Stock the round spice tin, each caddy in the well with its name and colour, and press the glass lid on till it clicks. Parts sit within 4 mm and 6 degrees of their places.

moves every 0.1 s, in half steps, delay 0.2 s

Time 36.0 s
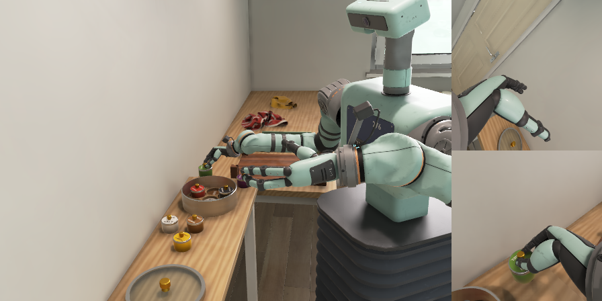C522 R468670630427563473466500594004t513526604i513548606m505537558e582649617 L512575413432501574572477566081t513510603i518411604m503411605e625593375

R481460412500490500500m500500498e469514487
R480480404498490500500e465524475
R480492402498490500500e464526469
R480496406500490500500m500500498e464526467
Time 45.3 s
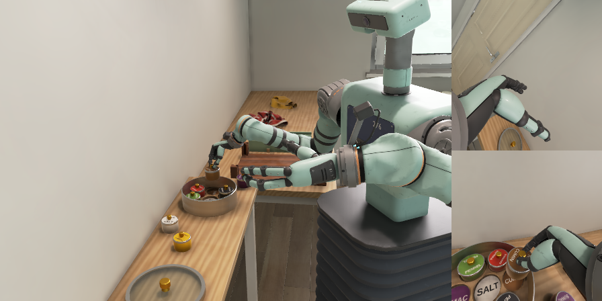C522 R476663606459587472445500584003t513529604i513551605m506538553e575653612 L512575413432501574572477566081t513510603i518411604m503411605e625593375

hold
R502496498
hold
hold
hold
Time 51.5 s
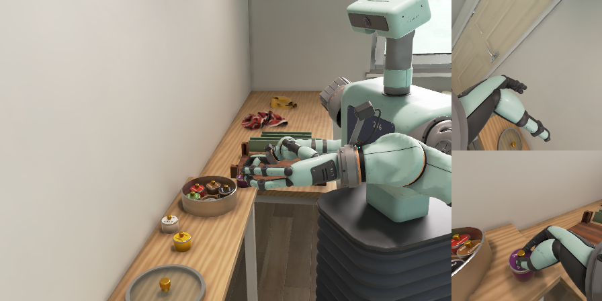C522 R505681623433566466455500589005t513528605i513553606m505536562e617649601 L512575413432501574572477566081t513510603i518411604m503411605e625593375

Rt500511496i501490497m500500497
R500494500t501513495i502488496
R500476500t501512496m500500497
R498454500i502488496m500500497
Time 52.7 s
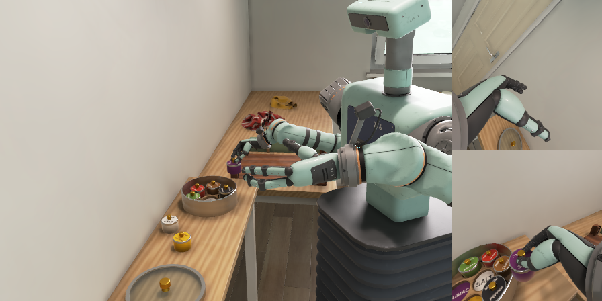C522 R495660609435566463451500587002t513530604i513552605m505537555e606652605 L512575413432501574572477566081t513510603i518411604m503411605e625593375

R440498421500494500500e419538465
R444500422500494500500e425532462
R450502431498494500500e435524464
R456508442498494500500e448518468
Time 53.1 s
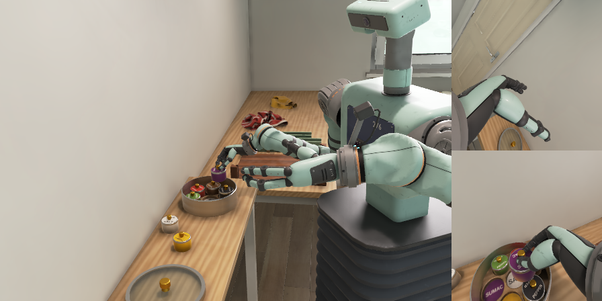C522 R481659591436566461447500585003t513530604i513552605m505538553e588661599 L512575413432501574572477566081t513510603i518411604m503411605e625593375

R468512457500496500500e466510477
R479514469500496500500
R489510486
R500502498
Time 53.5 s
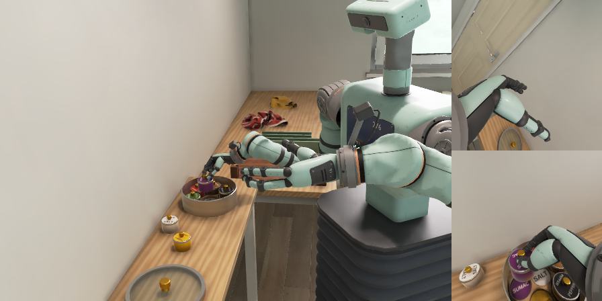C522 R471661578438566458444500583003t513529604i513552605m505538552e577665592 L512575413432501574572477566081t513510603i518411604m503411605e625593375

hold
hold
hold
hold
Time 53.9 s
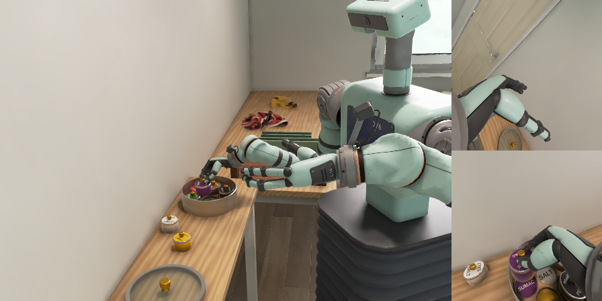C522 R470663576438566457443500582003t513529604i513552605m505538552e576666591 L512575413432501574572477566081t513510603i518411604m503411605e625593375

hold
R503496504
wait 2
R502498502
hold
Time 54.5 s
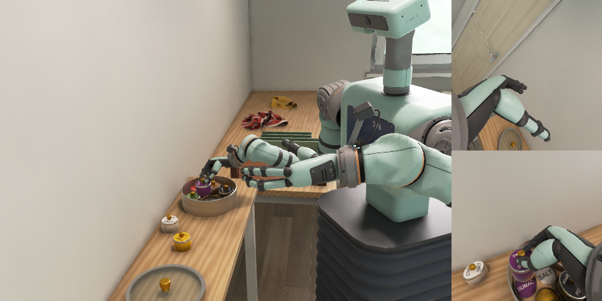C522 R470663576438566457443500582003t513529604i513552605m505538552e576666591 L512575413432501574572477566081t513510603i518411604m503411605e625593375

R504510499
R506532497
R504548497
R502552500
R502546502e516500501
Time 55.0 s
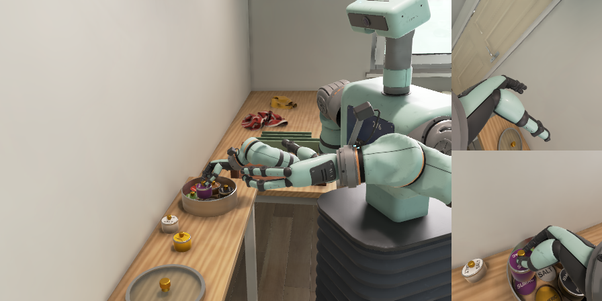C522 R470666575438566457443500582003t513529604i513552605m505538552e578666590 L512575413432501574572477566081t513510603i518411604m503411605e625593375

R502536502e511498502
R502526502
R502516502
R502510502
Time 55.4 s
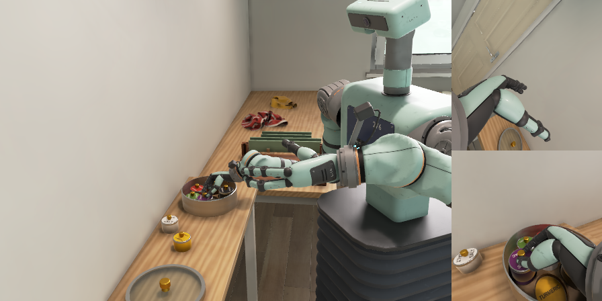C522 R470677575438566457443500582003t513529604i513552605m505538552e581666590 L512575413432501574572477566081t513510603i518411604m503411605e625593375

hold
hold
R500496500t501509497i501491497
Rt500503499i500497499
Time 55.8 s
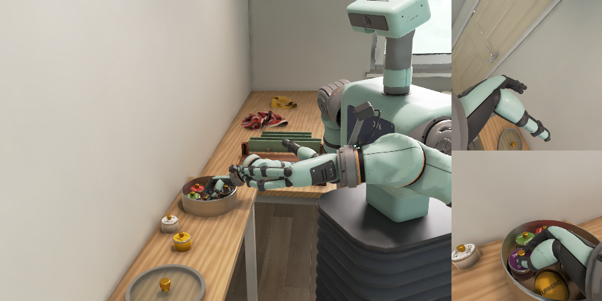C522 R471680575438566457443500582003t513530604i513552605m505538552e582666589 L512575413432501574572477566081t513510603i518411604m503411605e625593375

R500496502t500499500i500501500
Rt500499500i500501500
R500494502t500498500i500502500
R500490502t500498500i500502500
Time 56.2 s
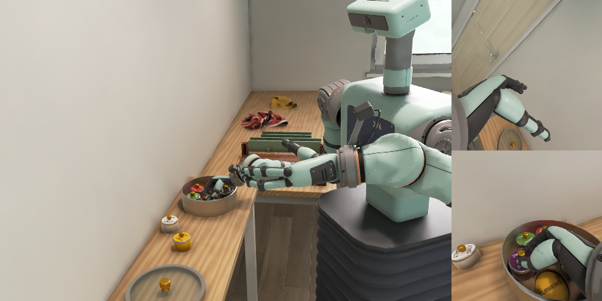C522 R470680575438566457443500582004t513528604i513553605m505538552e582666589 L512575413432501574572477566081t513510603i518411604m503411605e625593375

R502476502t500493500i500505500m500500501
R498462498500496500500m500499505
R479460483500488502500m500499507
R458466465498478502500m500499506e444490528
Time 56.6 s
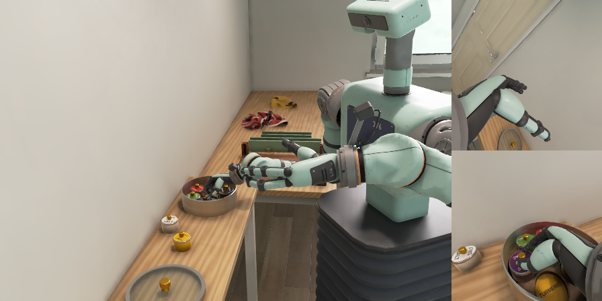C522 R470678575438566457443500582009t513525605i513556605m505538553e582666589 L512575413432501574572477566081t513510603i518411604m503411605e625593375

R439476453498472500500m500500502e426486531
R432486446498470500500m500500502e419484524
R432494444498470502500m500500502e420480519
R434498446498468502500
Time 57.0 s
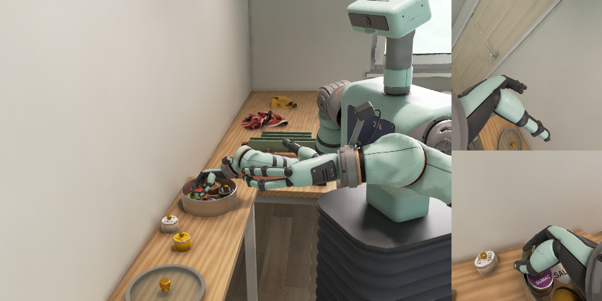C522 R462671568445565448432500573014t513521605i513559605m505536559e570664594 L512575413432501574572477566081t513510603i518411604m503411605e625593375

R441500453498468502500m500500502
R451502462498470502500
R463510472498472500500
R472514480498476500500
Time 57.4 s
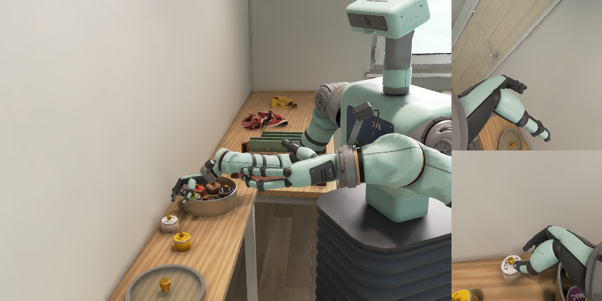C522 R448671555458564436417500555015t513520605i513559605m505536561e553659598 L512575413432501574572477566081t513510603i518411604m503411605e625593375

R487508492498486502500
R498500500
hold
hold
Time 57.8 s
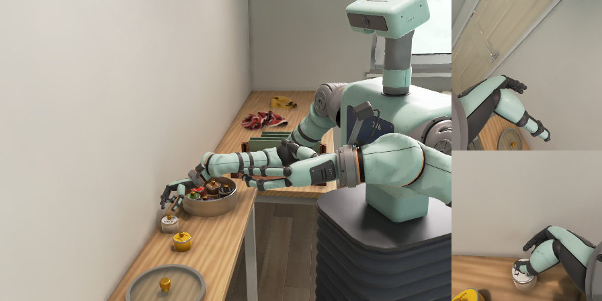C522 R442673550469563429409500540015t513520605i513559605m505536562e544653601 L512575413432501574572477566081t513510603i518411604m503411605e625593375

R502512500
R502526500
R502526500
R502522502
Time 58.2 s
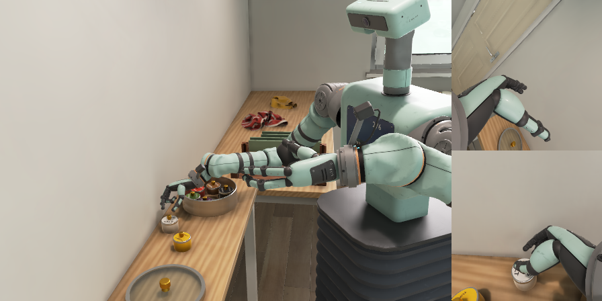C522 R442675550469563429408500540015t513520605i513559605m505536562e545653601 L512575413432501574572477566081t513510603i518411604m503411605e625593375

R502514502
R502506502
hold
hold
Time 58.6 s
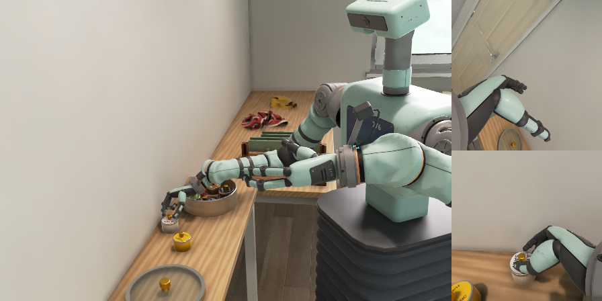C522 R442680550469563429408500540015t513520605i513559605m505536562e545655600 L512575413432501574572477566081t513510603i518411604m503411605e625593375

R502500500t500503500i500497500
R500504502t500505500i500495500
R500502502t500505500
Rt500504500i500495500
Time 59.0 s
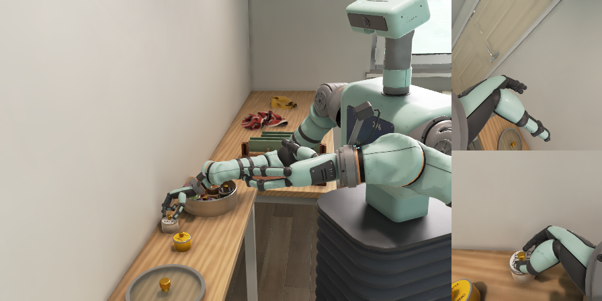C522 R442681550469563429408500540013t513522605i513557605m505536562e545655599 L512575413432501574572477566081t513510603i518411604m503411605e625593375

Rt500504500i500495500
Rt500504500i500495500
Ri501494500
Rt500504499i501495499
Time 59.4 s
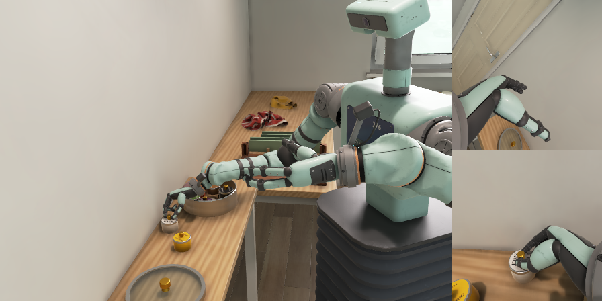C522 R442681550469563429408500540005t513526605i513552606m505536562e545655599 L512575413432501574572477566081t513510603i518411604m503411605e625593375

Rt500509497i501492497m500500498
R502494502t501513495i502488495m500500497
R502472502
R505448503500502500500t502513496i502487495m500500497
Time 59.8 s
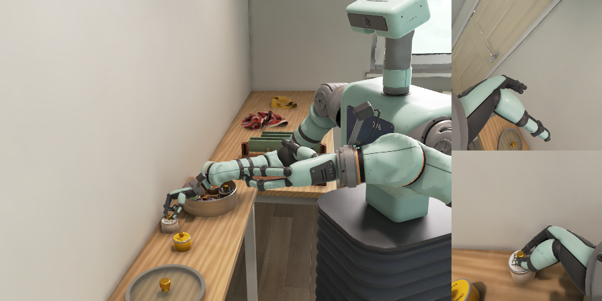C522 R442681550469563429408500540003t513528605i513550606m505536561e545655599 L512575413432501574572477566081t513510603i518411604m503411605e625593375

R512428512500510500500
R525418526500518500500m500500497
R540428548500520500500
R556444568500522500500
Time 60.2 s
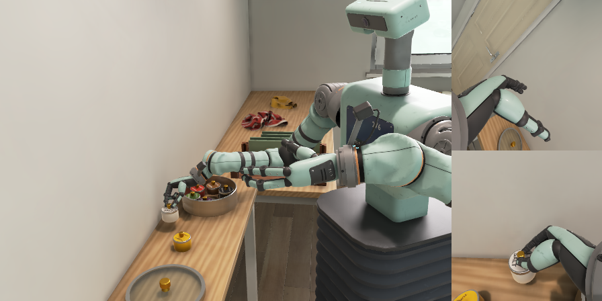C522 R443669552465563431411500545003t513528604i513550605m505536558e546654601 L512575413432501574572477566081t513510603i518411604m503411605e625593375

R564466579500524500500i502488496m500500497
R567484584500524500500
R567494584498524500500
R566500582498524500500e584498516
